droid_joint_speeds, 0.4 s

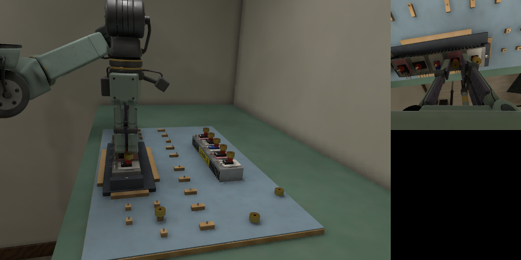R joints -20 110 70 129 61 92 -83, 437 -260 88, 0 0 -100, -51 -86 0, 23. Torso joints 569. Base. Camera 214 -783 292, 58 76 -29, 80 -60 5

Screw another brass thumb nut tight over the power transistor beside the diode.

[0.00, 0.02, 0.01, -0.01, -0.02, -0.01, -2.00, 0.81, -0.001, 0.000, 0.000, 0.000]
